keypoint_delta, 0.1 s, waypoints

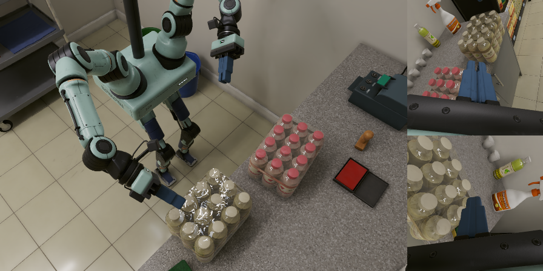R -72 723 273, 81 48 -35, 22 -80 -56, 0. L 54 672 640, -10 38 -92, -71 62 34, 4. Camera 941, -1 84 54, 100 1 0

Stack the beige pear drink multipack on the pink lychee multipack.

R420518455530459531528456535 L468547340557509500534504502
